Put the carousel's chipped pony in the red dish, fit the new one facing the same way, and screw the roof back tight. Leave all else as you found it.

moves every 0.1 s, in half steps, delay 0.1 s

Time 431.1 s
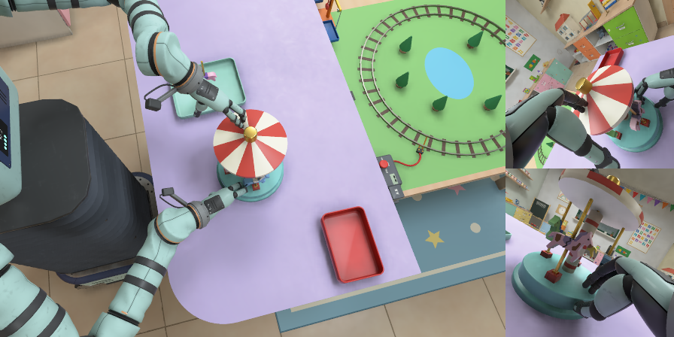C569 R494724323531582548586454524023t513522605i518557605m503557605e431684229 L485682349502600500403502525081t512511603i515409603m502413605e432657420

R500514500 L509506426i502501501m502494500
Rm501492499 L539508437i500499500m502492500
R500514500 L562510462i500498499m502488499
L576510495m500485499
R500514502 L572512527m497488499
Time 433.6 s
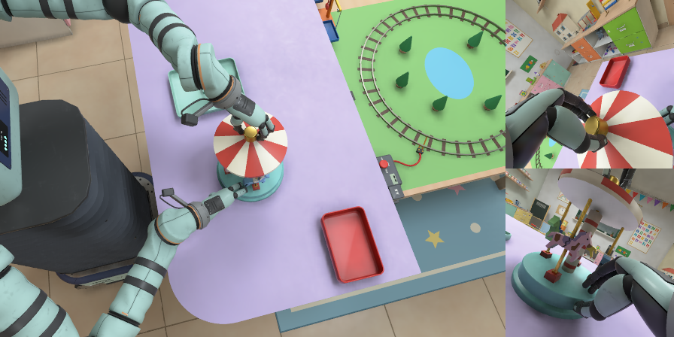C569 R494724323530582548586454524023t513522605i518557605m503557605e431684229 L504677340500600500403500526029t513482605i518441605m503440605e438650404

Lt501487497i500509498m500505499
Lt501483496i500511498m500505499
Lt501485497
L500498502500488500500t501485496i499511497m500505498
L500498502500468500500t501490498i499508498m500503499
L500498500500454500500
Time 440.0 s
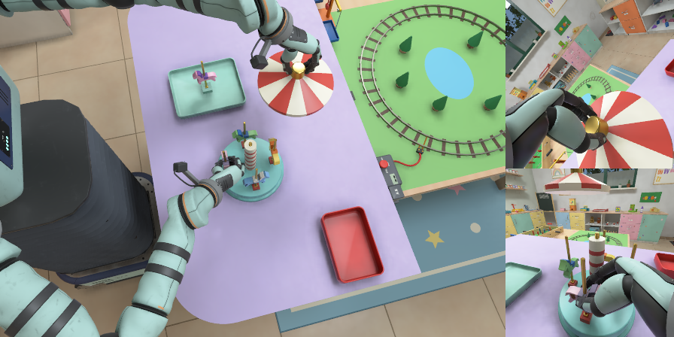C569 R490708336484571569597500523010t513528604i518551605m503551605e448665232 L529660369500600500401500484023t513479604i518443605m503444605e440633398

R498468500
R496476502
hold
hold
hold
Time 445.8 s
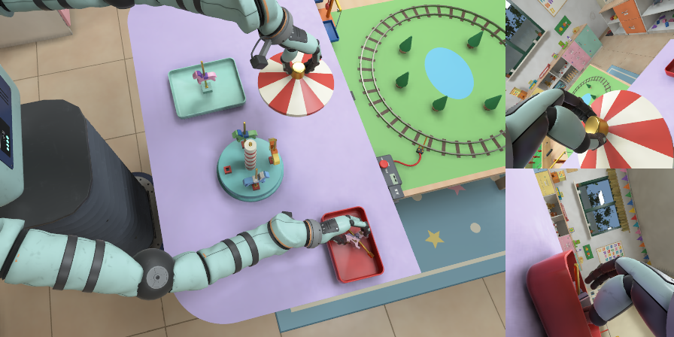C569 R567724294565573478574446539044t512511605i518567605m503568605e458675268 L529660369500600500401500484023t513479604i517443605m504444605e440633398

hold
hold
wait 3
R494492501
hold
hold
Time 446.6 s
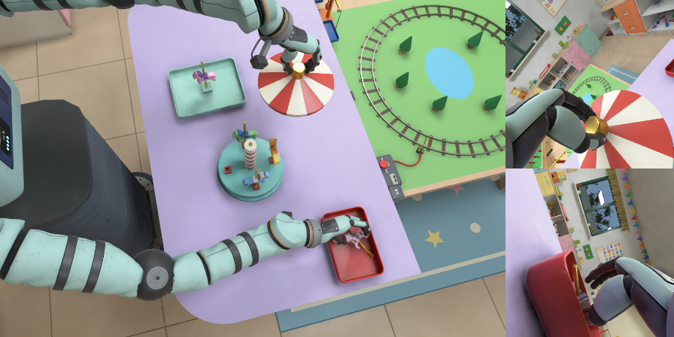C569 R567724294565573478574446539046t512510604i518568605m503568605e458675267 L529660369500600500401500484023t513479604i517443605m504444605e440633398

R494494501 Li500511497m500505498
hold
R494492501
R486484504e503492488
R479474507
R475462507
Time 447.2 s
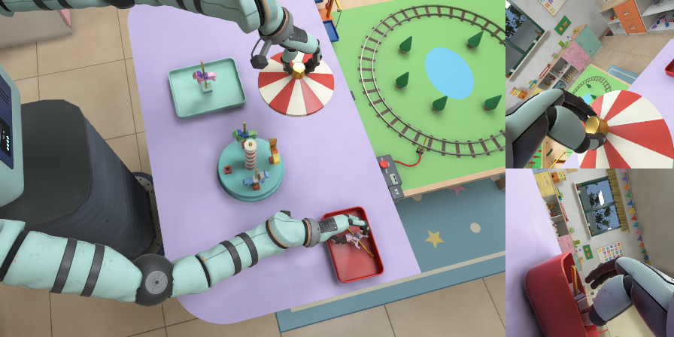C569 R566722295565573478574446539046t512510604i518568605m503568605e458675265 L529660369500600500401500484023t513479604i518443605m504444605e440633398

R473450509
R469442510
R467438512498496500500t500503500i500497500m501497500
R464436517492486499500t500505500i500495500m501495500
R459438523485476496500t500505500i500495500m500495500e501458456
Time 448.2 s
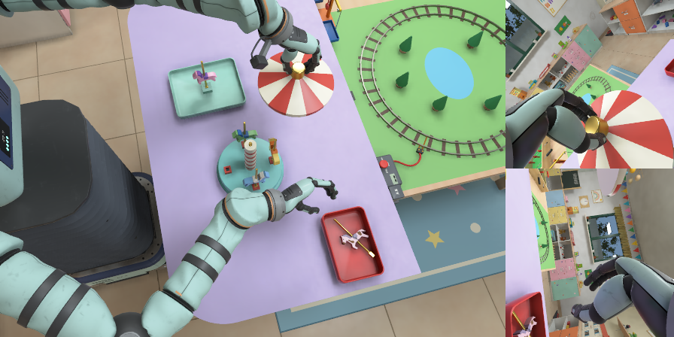C569 R542693309572568484559452565033t513517604i518562605m503563605e455659240 L529660369500600500401500484023t513479604i518443605m504444605e440633398

R423454564490480497500i500501500m500500501e508474499
R421460566490480497500m500501500
R421466566490482497500
R422470570490482497500
R422474572490482497500
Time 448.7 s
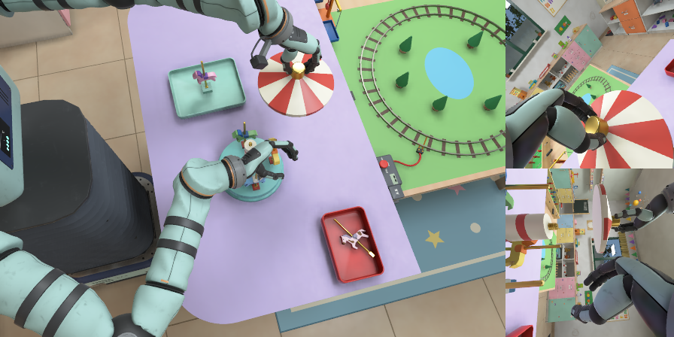C569 R521683326576565491545458579034t513516604i518563605m503563605e457654240 L529660369500600500401500484023t513479604i518443605m504444605e440633398

R420480572490482499500e519500540
R420486572490484499500e522502546
R422492572490484497500e521510554
R422498574490482497500e519516558
R422502574490482499500e516518565
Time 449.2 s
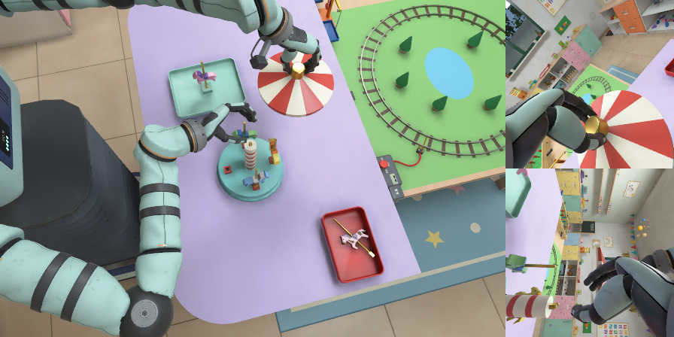C569 R500679346578562497531466589034t513516604i518563605m503563605e462656251 L529660369500600500401500484023t513479604i518443605m504444605e440633398

R422508574490484499500e513520571
R425512576490484497500e509522573
R427518576490482497500e505522574
R429522575490482497500e501520574
R432528573490482499500e497518575
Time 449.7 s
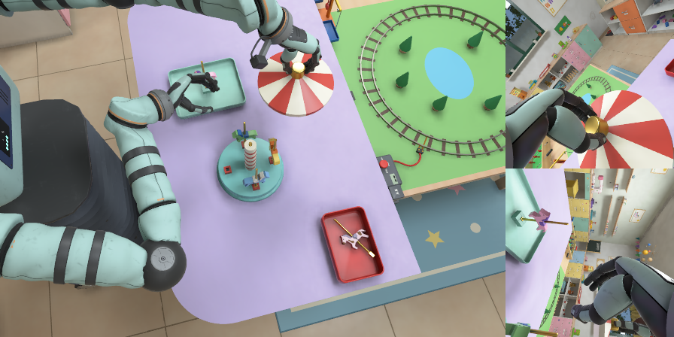C569 R480684367579561503515475596034t513516604i518563605m503563605e465662271 L529660369500600500401500484023t513479604i518443605m504444605e440633398

R432534573490480499500e493514573
R436538572488478497500
R440542572488478497500 Lt503485496
R444548569488476497500
R453552564484472498500e491488558
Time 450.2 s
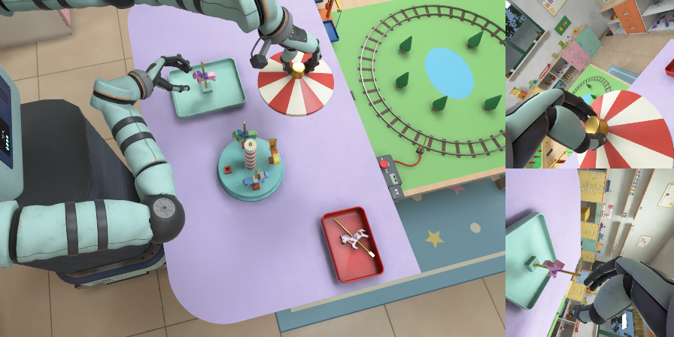C569 R463695387579560511496486599034t513516604i518563605m503563605e462666291 L529660369500600500401500484023t513479604i518443605m504444605e440633398

R466550555484470498500e496476547
R484536534486474498500
R496520515490482499500
R500506504494490501500
hold
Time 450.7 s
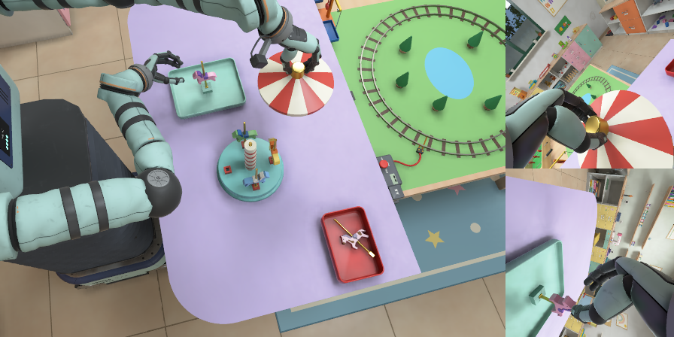C569 R457706398578560520475499597034t513516604i518563605m503563605e460663302 L529660369500600500401500484023t514479604i518443605m504444605e440633398

hold
hold
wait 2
R500500498
hold
R500500498
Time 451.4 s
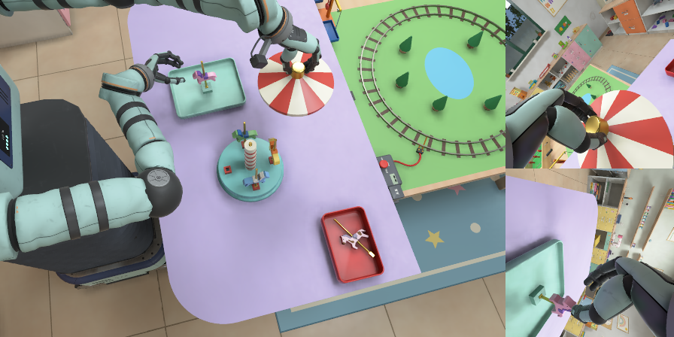C569 R458706398577560521474500597034t513516604i518563605m503563605e461662302 L529660369500600500401500484023t514479604i518443605m504444605e440633398

Lt500485496
hold
hold
R513508504
R529520508
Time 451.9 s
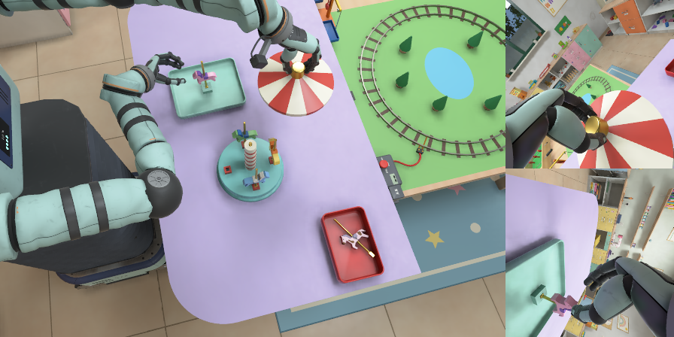C569 R458706398577560521474500597034t513516604i518563605m503563605e461662302 L529660369500600500401500484023t513479604i518443605m504444605e440633398

R535526510
R535526510
R529522508
R523516505
R521512504
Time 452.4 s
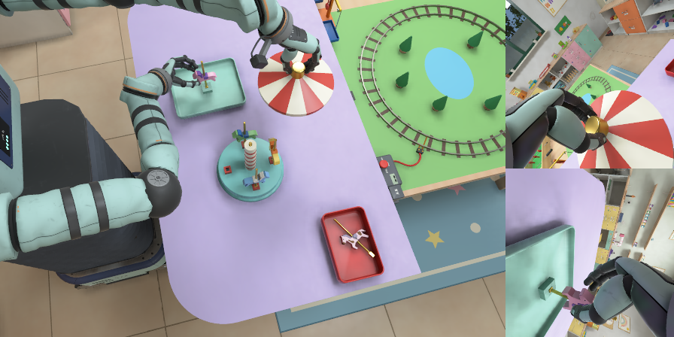C569 R467713401577560521474500597034t513516604i518563605m503563605e460663302 L529660369500600500401500484023t513479604i518443605m504444605e440633398

R519512504
R508506501500498500500
hold
hold
Rt500502500i500498500m500497500
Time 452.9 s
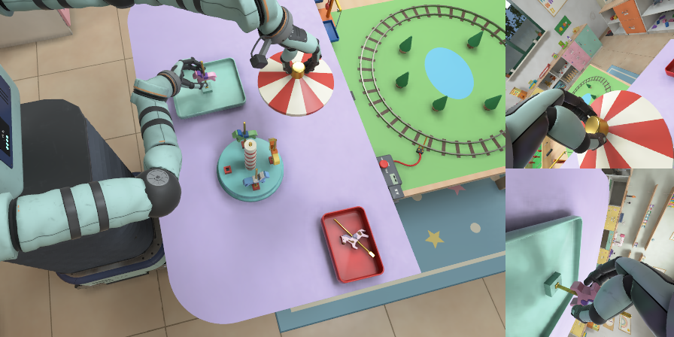C569 R471716401577560521473500596034t513516604i518563605m503563605e460664303 L529660369500600500401500484023t513479604i518443605m504444605e440633398

Rt500508500i500492500m500492500
Rt500511500i500488500m500488500
Rt500511500i500488500m500488500
Rt500509500i500495500m500495500
Rt500502500i500496500m500496500
Ri500498499m500499499
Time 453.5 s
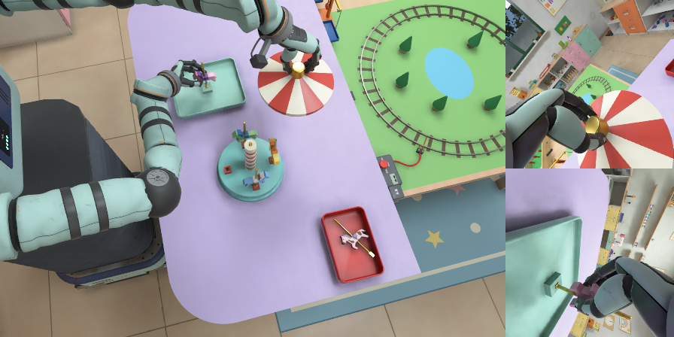C569 R471716401577560521473500596012t513527604i518551606m503551606e460664303 L529660369500600500401500484023t513479604i518443605m504444605e440633398

Rt501504498i500495498m500497498
Rt501509497i500493497m500497498
Rt501510497
R498494500m500497499
R498486500e504486503
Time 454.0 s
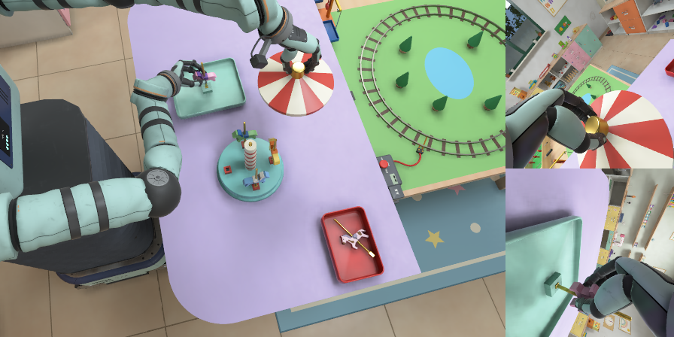C569 R471716401577560521473500596010t513527604i518549605m503550605e460664303 L529660369500600500401500484023t513479604i518443605m504444605e440633398

R498476500
R498466498
R498464498
R498474500
hold
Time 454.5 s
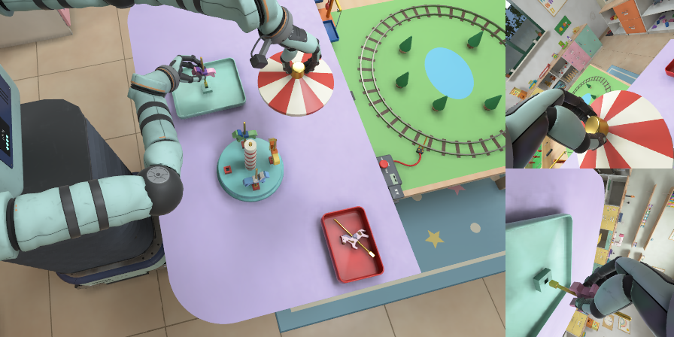C569 R471710401577560521473500596010t513527604i518549605m503550605e462659302 L529660369500600500401500484023t513479604i518443605m504444605e440633398

hold
hold
R499486494500494498500
R499474490498486498500
R500468482496476499500
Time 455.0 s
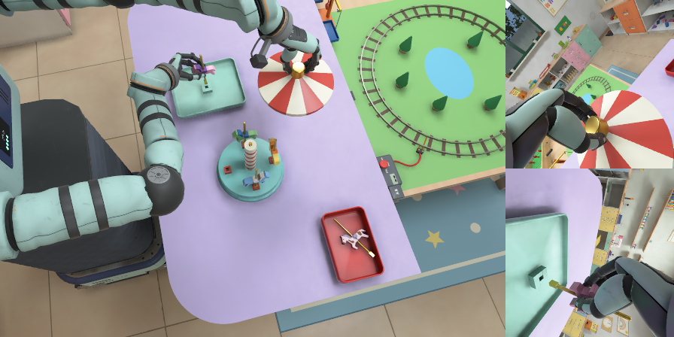C569 R471707401577560524470500595010t513527604i518549605m503550605e462658302 L529660369500600500401500484023t513479604i518443605m504444605e440633398

R503466471494470499500
R506464463492466499500 Lt502485496
R507464455492466499500
R506464449494466497500
R507468443494464497500
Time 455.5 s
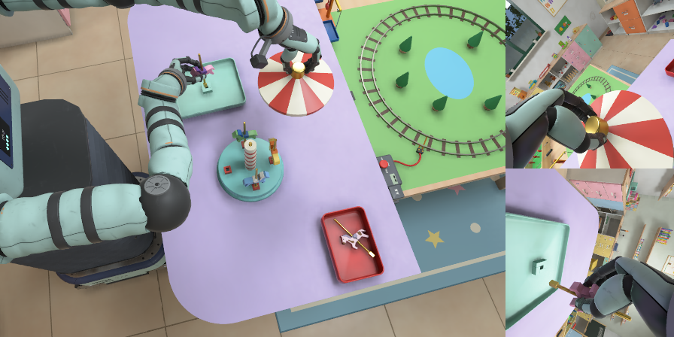C569 R472699392568560541444507583010t513527604i518549605m503550605e468641292 L529660369500600500401500484023t513479604i518443605m504444605e440633398

R511472438492464499500
R512474434492466499500
R514478432492466499500
R514484430492464499500
R515488428492464499500
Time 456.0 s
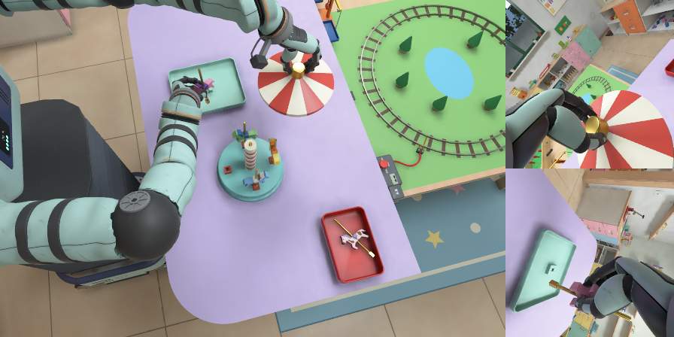C569 R475692375553562558420513559010t513527604i518549605m503550605e468621278 L529660369500600500401500484023t513479604i518443605m504444605e440633398

R515492428492466497500
R518498429492466497500
R518504431492464499500
R518508433492464499500
R520512437492464497500
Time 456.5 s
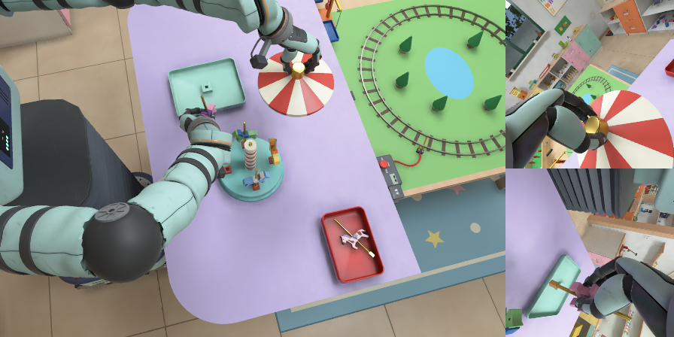C569 R479692356533565569406517529010t513527604i518549605m503550605e465610271 L529660369500600500401500484023t513479604i518443605m504444605e440633398

R519516441490466497500
R517520445490466497500
R518522451492464497500
R517526458492464497500e512536515
R516526468492466497500e512542513
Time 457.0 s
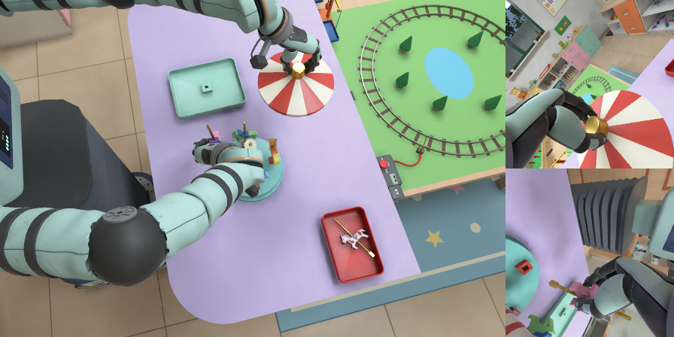C569 R484698341511569571402521495010t513527604i518549605m503550605e466613270 L529660369500600500401500484023t513479604i518443605m504444605e440633398

R515526476494470499500e511540523
R512526484496480499500
R509520493496490499500
R502512498498496498500
hold
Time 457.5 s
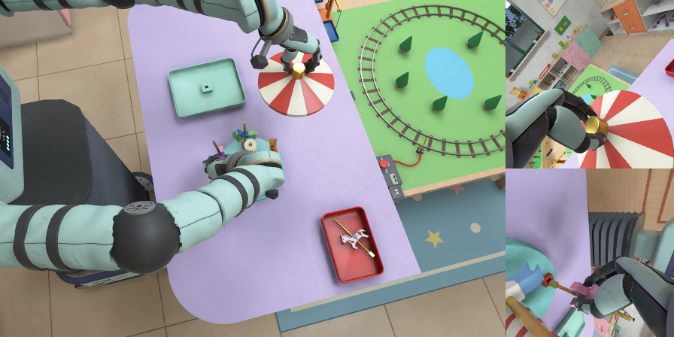C569 R488705336498572569405521475010t513527604i518549605m503550605e468621275 L529660369500600500401500484023t513479604i518443605m504444605e440633398

hold
R498496498
Rt501510497
R496500500500502500500
R492504503502504502500
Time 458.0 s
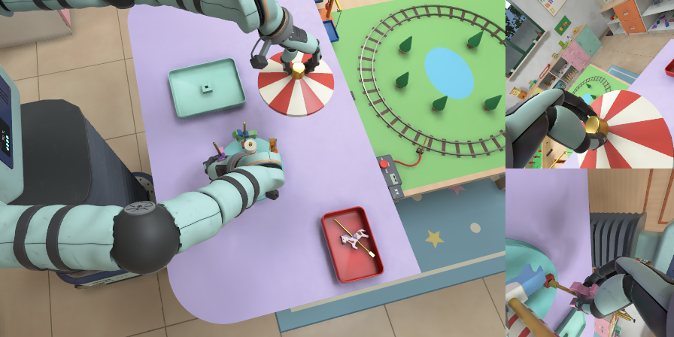C569 R488706336498572569406521475010t513527604i518549605m503550605e468622275 L529660369500600500401500484023t513479604i518443605m504444605e440633398

R490502503
R492500503
R492500503
R492502503
R498502500505500505500
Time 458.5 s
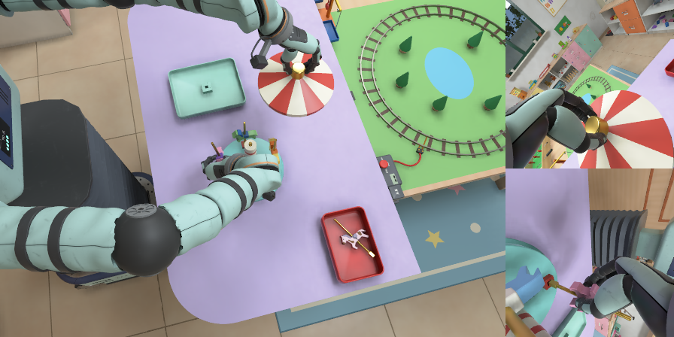C569 R486707337499572570405521477010t513527604i518549605m503550605e468623274 L529660369500600500401500484023t513479604i518443605m504444605e440633398

R504500498507500511500
R504498498
R500498498502502504500
hold
R496496500500500500500
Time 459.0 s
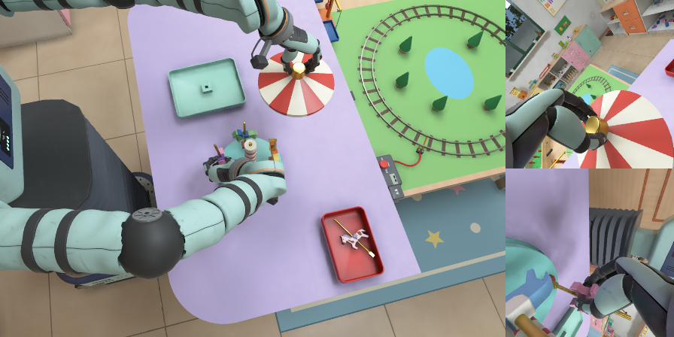C569 R487708336495569573404516478010t513527604i518549605m503550605e469626274 L529660369500600500401500484023t513479604i518443605m504444605e440633398

R496494502
R496490502
R496484500500500498500
R498484498498500496500
R498488498493500493500
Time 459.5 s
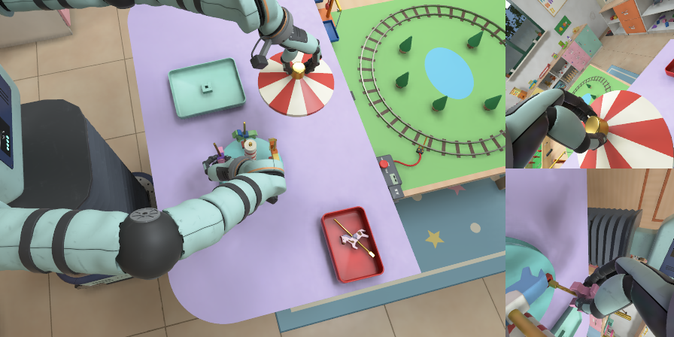C569 R487706336496569572404517478010t513527604i518549605m503550605e469625273 L529660369500600500401500484023t513479604i518443605m504444605e440633398

R498492498491500489500
R498494498491500489500
R498494500493500493500
hold
hold
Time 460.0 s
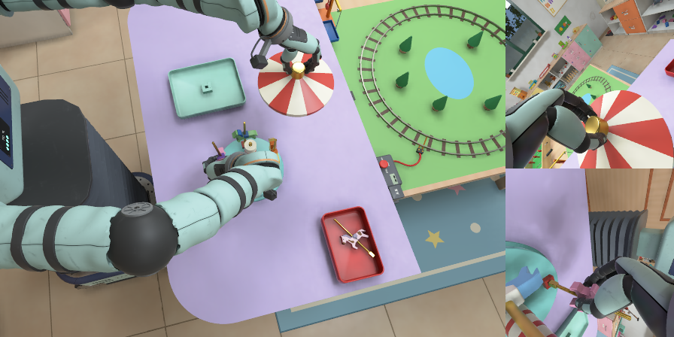C569 R488705336501574568405522477010t513527604i518549605m503550605e468620274 L529660369500600500401500484023t513479604i518443605m504444605e440633398

hold
R498502500504500503500
R498506502507502507500
R497504504505502505500
R492502503502500502500
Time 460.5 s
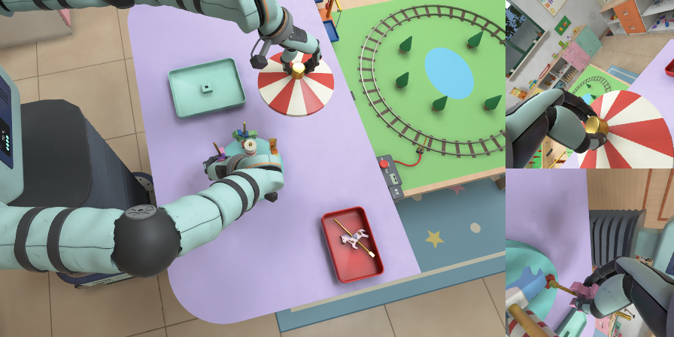C569 R488706336499572570404520478010t513527604i518549605m503550605e468622274 L529660369500600500401500484023t513479604i518443605m504444605e440633398

R490500503
R490500503
R491500505
R494500503
R500502500503500506500
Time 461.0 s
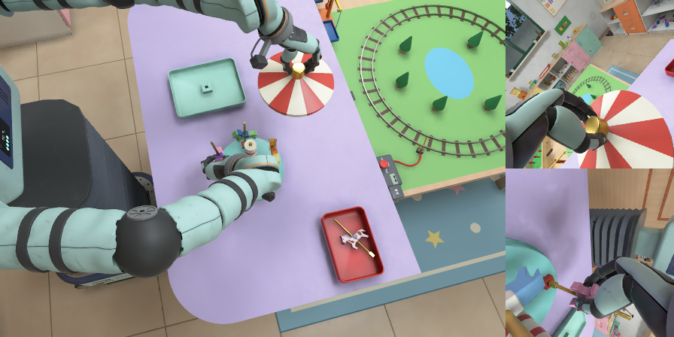C569 R486707337499571570404520478010t513527604i518549605m503550605e469623274 L529660369500600500401500484023t513479604i518443605m504444605e440633398

R504502498507500511500
R502500498507500509500
hold
hold
hold
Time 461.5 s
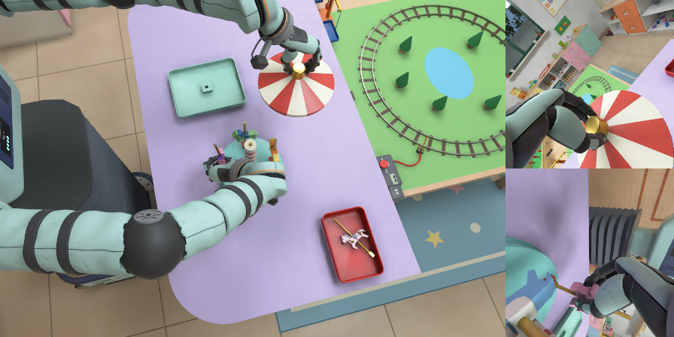C569 R487708336494568573403515479010t513527604i518549605m503550605e469628273 L529661369500600500401500484023t513479604i518443605m504444605e440633398

hold
hold
R496496500
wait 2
R496488502
R496482502
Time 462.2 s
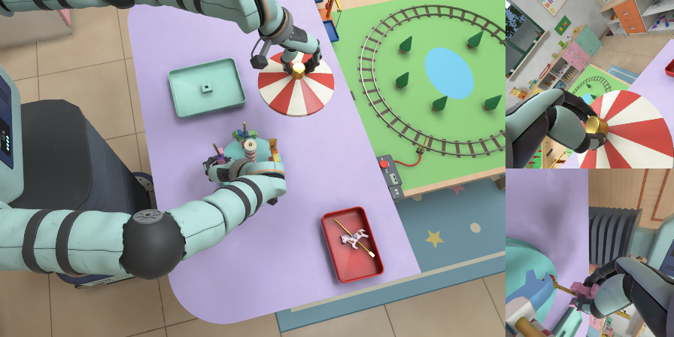C569 R487708337494568573403515479010t513527604i518549605m503550605e469627273 L529660369500600500401500484023t513479604i518443605m504444605e440633398

R496482500
R498484500498500498500
R500488500495500495500
R500492500493498489500
R500494500490498487500
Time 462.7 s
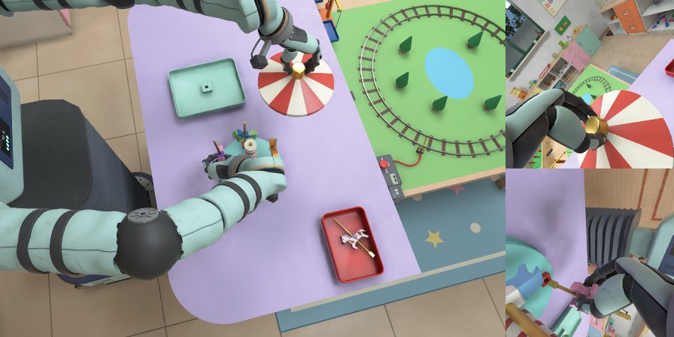C569 R487705337496570571404517478010t513527604i518549605m503550605e469624273 L529660369500600500401500484023t513479604i518443605m504444605e440633398

R500494500491498489500
R498496500495500493500
hold
R498496500
hold
hold
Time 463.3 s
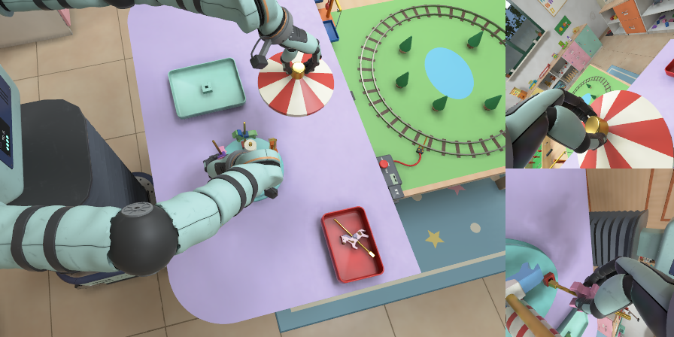C569 R488705336501573568406523477010t513527604i518549605m503550605e468620274 L529660369500600500401500484023t513479604i518443605m504444605e440633398

R496502499502500504500
R494506499503502506500
R494504501
R494502501
R492500503
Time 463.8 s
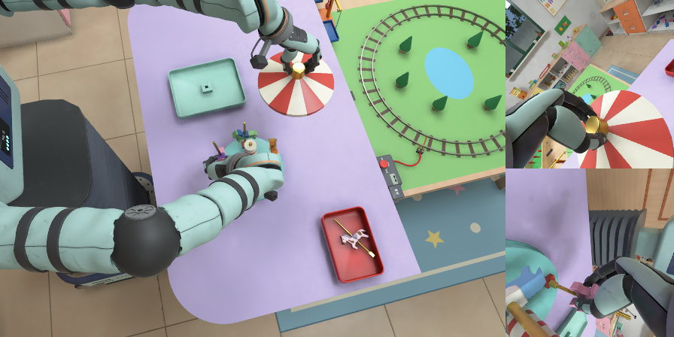C569 R488706336500573569405521478010t513527604i518549605m503550605e468622274 L529660369500600500401500484023t513479604i518443605m504444605e440633398

R491500505
R491500505
R492500503500500502500
R500500498505500507500
R505500495507500511500
